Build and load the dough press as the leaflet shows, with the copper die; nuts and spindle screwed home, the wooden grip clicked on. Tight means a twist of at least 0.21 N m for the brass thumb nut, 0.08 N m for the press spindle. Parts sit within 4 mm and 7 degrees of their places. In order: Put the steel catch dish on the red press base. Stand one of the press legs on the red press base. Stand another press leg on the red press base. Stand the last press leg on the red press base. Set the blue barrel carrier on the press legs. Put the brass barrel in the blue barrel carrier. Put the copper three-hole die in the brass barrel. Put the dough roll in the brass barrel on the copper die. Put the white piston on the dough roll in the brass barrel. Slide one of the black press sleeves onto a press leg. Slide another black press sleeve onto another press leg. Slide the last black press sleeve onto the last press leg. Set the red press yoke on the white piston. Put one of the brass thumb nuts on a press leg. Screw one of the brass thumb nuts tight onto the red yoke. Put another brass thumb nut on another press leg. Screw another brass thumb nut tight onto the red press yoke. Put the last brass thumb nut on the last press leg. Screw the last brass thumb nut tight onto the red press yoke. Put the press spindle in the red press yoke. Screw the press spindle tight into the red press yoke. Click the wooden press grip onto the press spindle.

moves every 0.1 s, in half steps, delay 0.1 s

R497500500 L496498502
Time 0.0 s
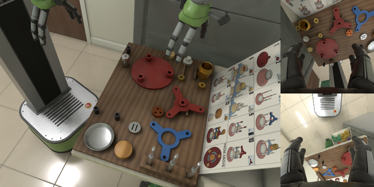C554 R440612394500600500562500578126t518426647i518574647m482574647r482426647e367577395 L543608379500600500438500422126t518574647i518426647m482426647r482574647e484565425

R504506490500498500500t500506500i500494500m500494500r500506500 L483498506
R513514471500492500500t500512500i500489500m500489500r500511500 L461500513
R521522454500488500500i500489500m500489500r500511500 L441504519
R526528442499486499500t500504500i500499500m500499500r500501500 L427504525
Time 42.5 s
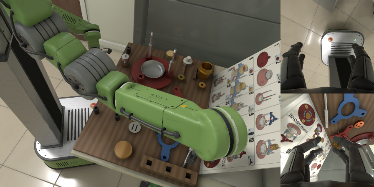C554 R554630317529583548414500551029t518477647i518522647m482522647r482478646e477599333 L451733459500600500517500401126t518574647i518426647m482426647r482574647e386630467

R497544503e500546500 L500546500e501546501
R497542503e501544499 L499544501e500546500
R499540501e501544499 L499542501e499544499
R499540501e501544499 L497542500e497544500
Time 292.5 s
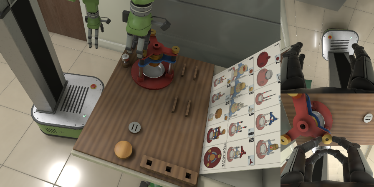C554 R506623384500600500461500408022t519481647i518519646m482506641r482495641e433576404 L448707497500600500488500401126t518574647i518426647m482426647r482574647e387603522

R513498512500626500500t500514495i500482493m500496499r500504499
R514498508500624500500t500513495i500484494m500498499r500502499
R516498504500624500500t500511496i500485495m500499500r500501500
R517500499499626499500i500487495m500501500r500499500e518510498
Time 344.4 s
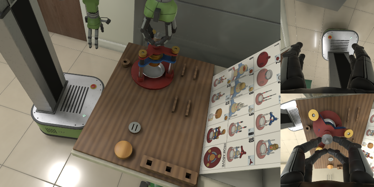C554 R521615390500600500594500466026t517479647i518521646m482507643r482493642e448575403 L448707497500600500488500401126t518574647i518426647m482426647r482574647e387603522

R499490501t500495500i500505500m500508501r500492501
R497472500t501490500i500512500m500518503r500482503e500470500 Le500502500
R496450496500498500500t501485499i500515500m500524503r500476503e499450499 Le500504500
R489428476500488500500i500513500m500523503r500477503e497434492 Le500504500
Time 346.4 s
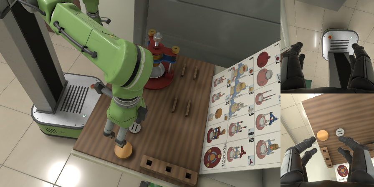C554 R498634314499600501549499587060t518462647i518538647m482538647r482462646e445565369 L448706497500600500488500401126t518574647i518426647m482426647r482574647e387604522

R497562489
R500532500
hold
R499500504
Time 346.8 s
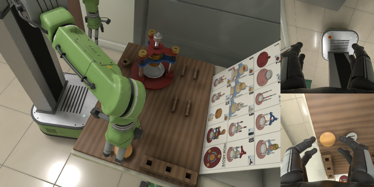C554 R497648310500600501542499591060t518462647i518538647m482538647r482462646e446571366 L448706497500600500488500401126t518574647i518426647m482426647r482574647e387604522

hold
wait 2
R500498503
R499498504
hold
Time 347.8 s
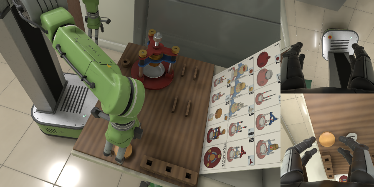C554 R497649310500600500542500591060t518462647i518538647m482538647r482462646e446571367 L448706497500600500488500401126t518574647i518426647m482426647r482574647e387604522

R499550501
R499538501
R499520501
hold
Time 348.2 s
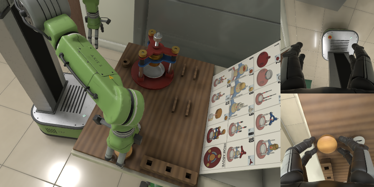C554 R497658310500600501542500591060t518462647i518538647m482538647r482462646e447573365 L448706497500600500488500401126t518574647i518426647m482426647r482574647e387604522

hold
hold
hold
hold
Rt500506500i500494500m500494500r500506500
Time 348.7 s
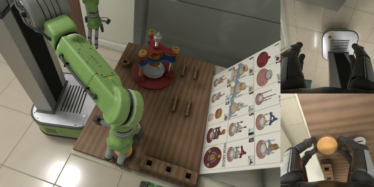C554 R497658310500600500542500591060t518462647i518538647m482538647r482462646e447574365 L448706497500600500488500401126t518574647i518426647m482426647r482574647e387604522

Rt500512500i500489500m500489500r500511500
Rt500512500i500488500m500488500r500512500
Rt500511500i500488500m500488500r500512500
Rt500508497i500489497m500489497r500510497
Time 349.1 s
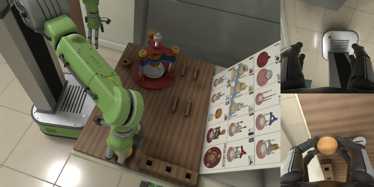C554 R497658310500600500542500591042t518472647i518529647m482529647r482471647e447574365 L448706497500600500488500401126t518574647i518426647m482426647r482574647e387604522

Rt500519493i500474490m500473490r500525491
Rt500529487i500460481m500460481r500538482
Rt500529487i500460481m500460480r500539481
R499484504i500461482m500461481r500538482
R499464504
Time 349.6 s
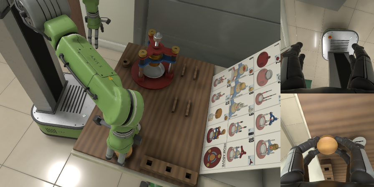C554 R497658310500600500542500591037t519474646i518527646m482527646r482474646e447574365 L448706497500600500488500401126t518574647i518426647m482426647r482574647e387604522

R500434511
R504408525t499527489
R510394542
R515394560
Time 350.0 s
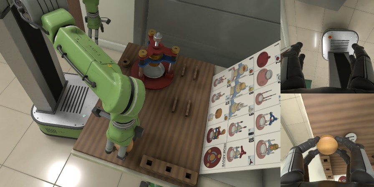C554 R498647312501600500542500591037t520475646i518527646m482527646r482474645e445572369 L448706497500600500488500401126t518574647i518426647m482426647r482574647e387604522

R521402577
R526412590e499470545 Le500500500
R528424599
R528432605
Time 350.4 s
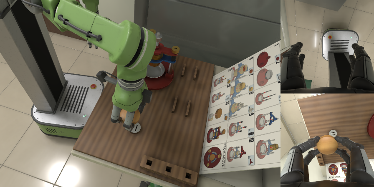C554 R502627327501600499542500591037t520475646i518527646m482527646r482474645e443568378 L448707497500600500488500401126t518574647i518426647m482426647r482574647e387604522

R529438609
R529444612
R530452615
R532458618
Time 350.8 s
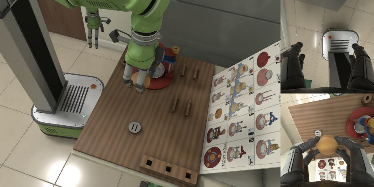C554 R508614348501600499542501591037t520475646i518527646m482527646r482474645e443565389 L448707497500600500488500401126t518574647i518426647m482426647r482574647e387604522

R534464619
R533470621e513484542
R531476619e514486541
R530480615e516490539
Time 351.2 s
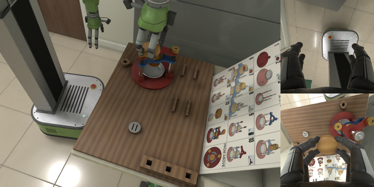C554 R516606372500600499542500591037t520475646i518527646m482527646r482474645e445562398 L448707497500600500488500401126t518574647i518426647m482426647r482574647e387604522

R525488597e517496532
R517494570e514498524
R510498542
hold
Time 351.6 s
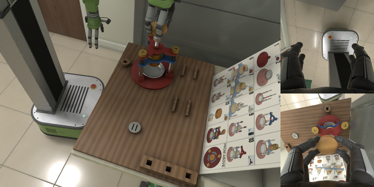C554 R521604392500600499542501591037t520475646i518527646m482527646r482474645e448561405 L448707497500600500488500401126t518574647i518426647m482426647r482574647e387603522

Ri501461481m501461481r501537483
hold
R497498500
Ri501461481m501461481r501537483
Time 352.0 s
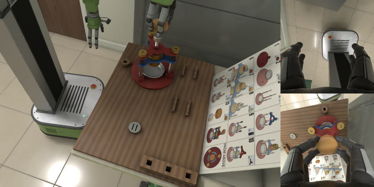C554 R522604394500600500542500591037t520475646i518527646m482527646r482474645e448561405 L448707497500600500488500401126t518574647i518426647m482426647r482574647e387603522

R499500501i501461481m501461481r501537483
R497510500i501461481m501461481r501537483
R499518499t498527489i501461481m501461481r501537483
R497522497i501461481m501461481r501537483
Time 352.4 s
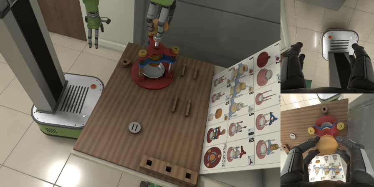C554 R522604395500600500542500591037t520475646i518527646m482527646r482474645e448561405 L448707497500600500488500401126t518574647i518426647m482426647r482574647e387603522

R499516499i502461481m502461481r502537483
R497516500i502461482m502461481r502537483
R499516501i502461482m502461481r502537483
Ri502461482m502461481r502537483
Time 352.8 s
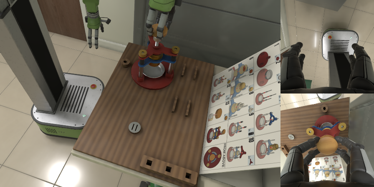C554 R522609394500600500542500591037t519474646i518527646m482527646r482474645e448564405 L448707497500600500488500401126t518574647i518426647m482426647r482574647e387603522

Ri502461481m502461481r502537483
R496500502i502461481m502461481r502537483
Ri502461481m502461481r502537483
Ri502461482m502461481r502537483
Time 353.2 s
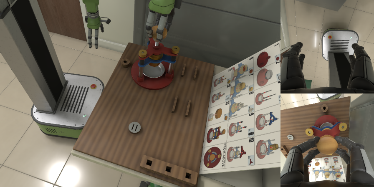C554 R522610394500600500542500591037t519474646i518527646m482527646r482474645e448565405 L448707497500600500488500401126t518574647i518426647m482426647r482574647e387603522

Ri502461482m502461481r502537483
R499504501i502461482m502461481r502537483
R499508501i502461482m502461481r502537483
R497512500i502461481m502461481r502537483
R497518500i502461481m502461481r502537483
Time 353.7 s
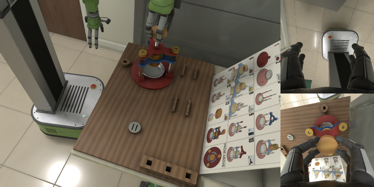C554 R522610394501600500542500591037t519474646i518527646m482527646r482474645e448566405 L447706497500600500488500401126t518574647i518426647m482426647r482574647e387603522

R497522500i502461482m502461481r502537483
R497526500i502462482m502461482r502537483
R497530500
R499534501
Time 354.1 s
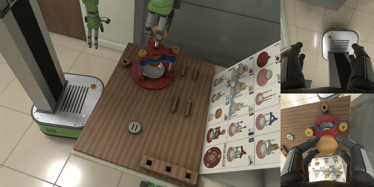C554 R522611394501600500542500591036t519474646i518526645m482526645r482474645e448566405 L447706497500600500488500401126t518574647i518426647m482426647r482574647e387603522

R499538501
R503502500500500500500
hold
R504504498
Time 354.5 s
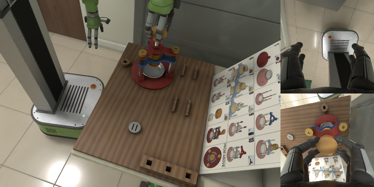C554 R522611394501600500542500591037t519474646i518526645m482526646r482473645e448566405 L447707497500600500488500401126t518574647i518426647m482426647r482574647e387603522

hold
hold
hold
R501498499
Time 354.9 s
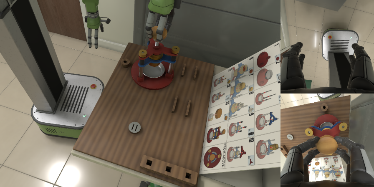C554 R522611394501600500542500591037t519474646i518526645m482526646r482473645e448566405 L447706497500600500488500401126t518574647i518426647m482426647r482574647e387603522

R501494499
R501492499
hold
hold
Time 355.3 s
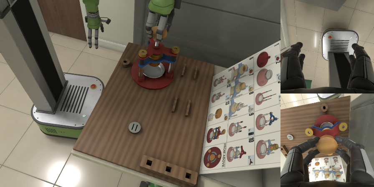C554 R522611394501600500542500591037t519474646i518526645m482526646r482473645e448566405 L448706497500600500488500401126t518574647i518426647m482426647r482574647e387603522

R497498500500500500500
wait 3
R500496500t500524490i500467486m500466485r500533486
R501494499t500510497i500485496m500485496r500515496
R501492499t500499500i500500501m500500501r500500501
Ri500501500m500501500r500499500
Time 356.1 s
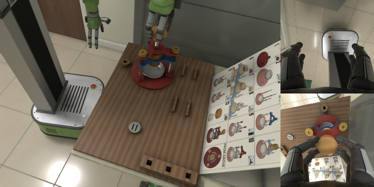C554 R522611394500600500542500591038t520473646i518527646m482527646r482473646e448566405 L448706497500600500488500401126t518574647i518426647m482426647r482574647e387603522

R501492499t499499500i500501500m500501500r500499500
R501486499t499499500i500501499m500502499r500499499
R500470497t499496500i500503500m500504500r500497500
R497452492t500490500i500510500m500511500r500490500
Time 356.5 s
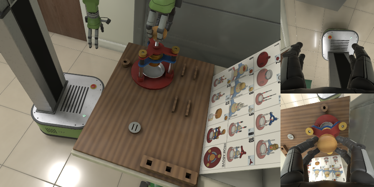C554 R523609394501600500542500591045t519470646i518531646m482529646r482471646e448565405 L448707497500600500488500401126t518574647i518426647m482426647r482574647e387603522

R486434468t500485500i500514500m500513501r500487501
R477428440t500490500i500511500
R468444408m500506500
R463472387i500501500
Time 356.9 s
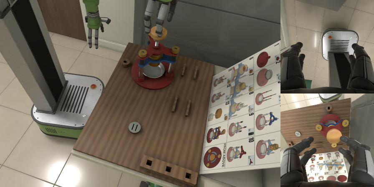C554 R520596385501600500542500591070t519457646i518542646m482541647r482459647e448557403 L448707497500600500488500401126t518574647i518426647m482426647r482574647e387603522

R462506380
R465532391
R473544420
R483538454
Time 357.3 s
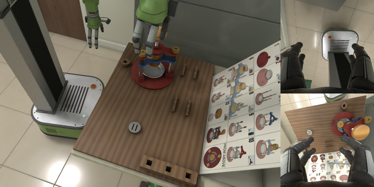C554 R513598362501600501542499591070t519457646i518543646m482543647r482458647e445556394 L448706497500600500488500401126t518574647i518426647m482426647r482574647e387603522

R492522482
R496506496
hold
hold
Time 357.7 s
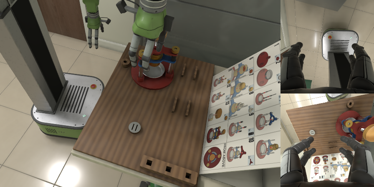C554 R511602358501600500542500591070t519457646i518543646m482543647r482458647e444559392 L448707497500600500488500401126t518574647i518426647m482426647r482574647e387603522

hold
R499500501
hold
hold
hold
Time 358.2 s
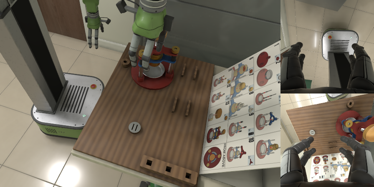C554 R511603358501600500542500591070t519457646i518543646m482543647r482458647e444560392 L448707497500600500488500401126t518574647i518426647m482426647r482574647e387603522

hold
hold
hold
hold
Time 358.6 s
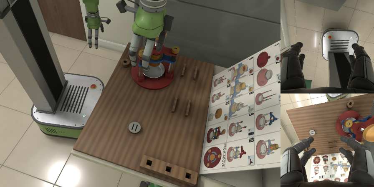C554 R511602358501600500542500591070t519457646i518543646m482543647r482458647e444560392 L448707497500600500488500401126t518574647i518426647m482426647r482574647e387603522

hold
hold
